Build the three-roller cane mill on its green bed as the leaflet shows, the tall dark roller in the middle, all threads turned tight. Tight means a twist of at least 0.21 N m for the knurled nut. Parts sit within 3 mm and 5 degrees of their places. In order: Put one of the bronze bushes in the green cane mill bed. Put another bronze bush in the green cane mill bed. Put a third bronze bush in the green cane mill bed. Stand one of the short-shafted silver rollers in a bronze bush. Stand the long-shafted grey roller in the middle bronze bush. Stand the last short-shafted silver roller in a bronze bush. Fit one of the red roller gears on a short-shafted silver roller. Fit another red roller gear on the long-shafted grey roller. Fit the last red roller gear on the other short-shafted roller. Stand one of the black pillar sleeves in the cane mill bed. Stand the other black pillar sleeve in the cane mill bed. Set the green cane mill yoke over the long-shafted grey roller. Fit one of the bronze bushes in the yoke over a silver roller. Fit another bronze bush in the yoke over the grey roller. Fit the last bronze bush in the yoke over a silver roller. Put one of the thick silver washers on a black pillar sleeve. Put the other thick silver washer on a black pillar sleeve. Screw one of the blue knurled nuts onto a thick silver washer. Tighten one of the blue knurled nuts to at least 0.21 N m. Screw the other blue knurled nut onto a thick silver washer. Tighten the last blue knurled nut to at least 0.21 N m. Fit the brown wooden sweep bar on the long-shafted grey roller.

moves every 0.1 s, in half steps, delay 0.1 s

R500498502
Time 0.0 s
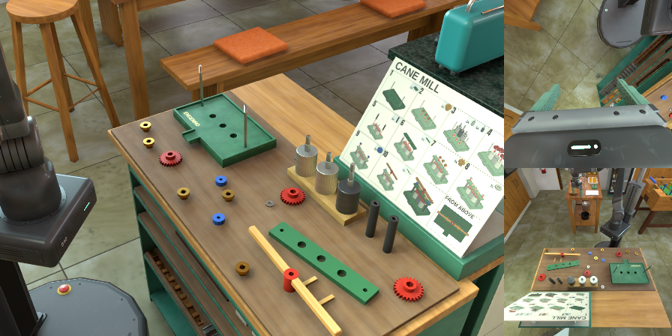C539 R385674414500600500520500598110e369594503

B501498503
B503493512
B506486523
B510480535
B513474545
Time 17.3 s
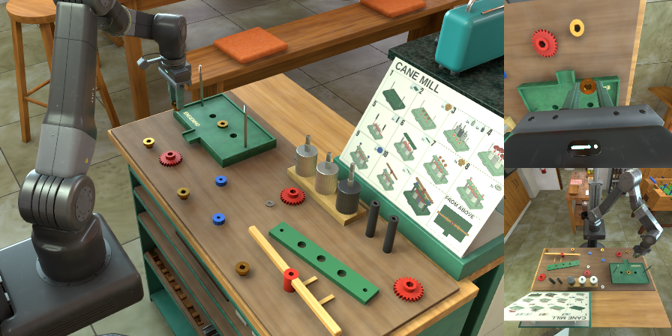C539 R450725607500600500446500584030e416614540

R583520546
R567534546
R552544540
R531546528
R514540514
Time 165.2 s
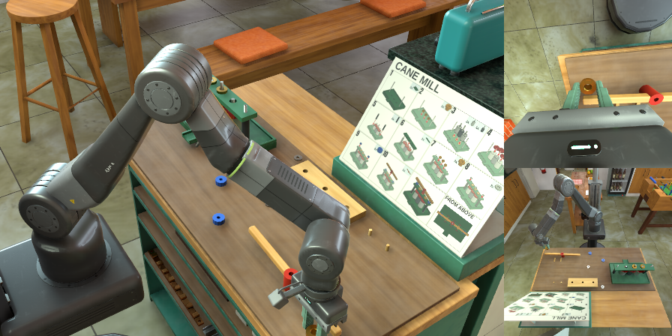C539 R527732425500600500446500584030e462614461

R474448598
R472454599
R472458601
R472462603
R471464605
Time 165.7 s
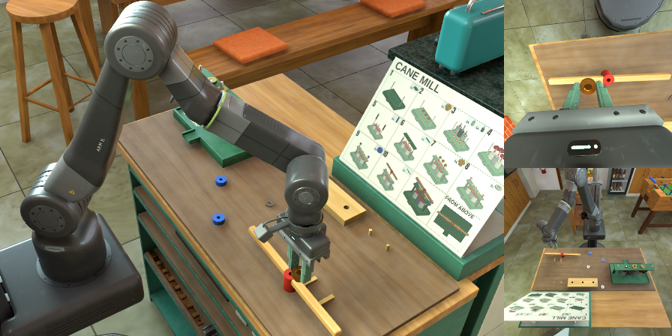C539 R521719452500600500446500584030e448604474

R471466605
R471468605
R471470607
R471470607
R473472608
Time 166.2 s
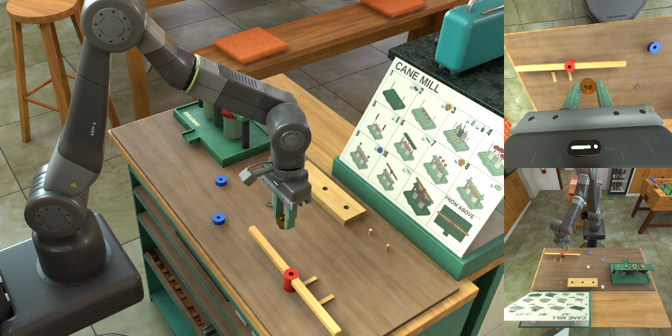C539 R514711480500600500446500584030e437599484

R473474608
R471476607
R471478607
R473478608
R473480608
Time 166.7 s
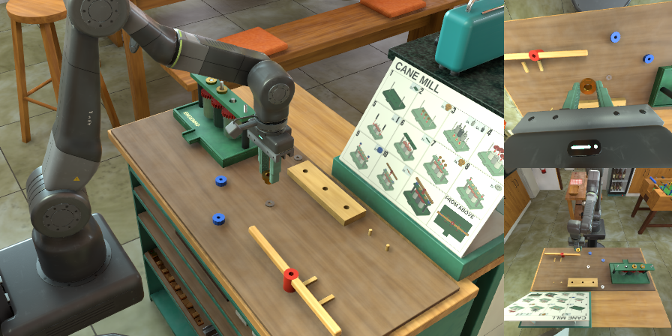C539 R506704512500600500446500584030e429597492

R473480608
R473482608
R473484610
R471486609
R473486610
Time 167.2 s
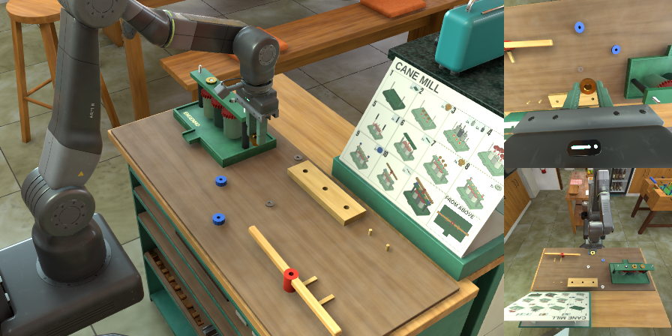C539 R499700538500600500446500584030e427598501

R473488608
R473490608
R471492607
R471494609
R471498607
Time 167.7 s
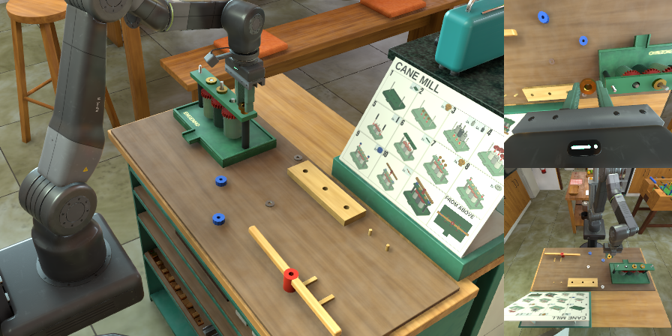C539 R492698568500600500446500584030e427602515

R473502606
R474512600
R475524590
R483536556
R493542523
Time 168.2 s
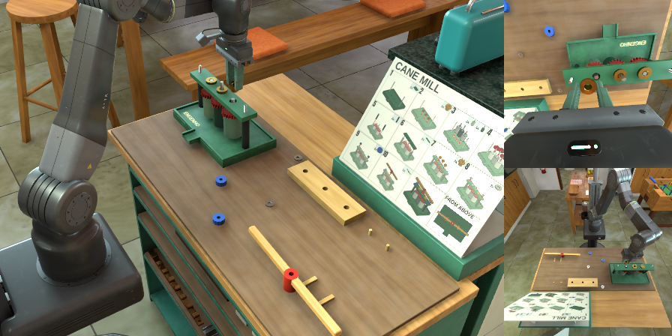C539 R485702594500600500446500584030e428610530

R500528502
hold
R498498496
hold
hold
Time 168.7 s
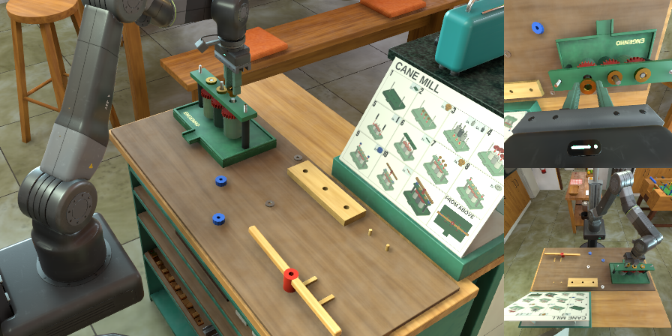C539 R485707596500600500446500584030e429611531

hold
R500498496
R501498494
hold
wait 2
R500504498
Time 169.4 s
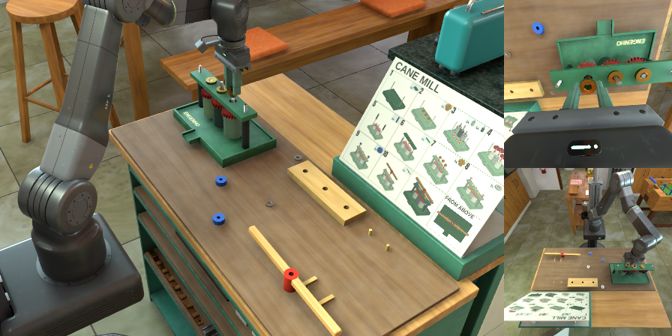C539 R485707596500600500446500584030e429611531

R500512498
R498516496
R498516496
R498514498
R500514498
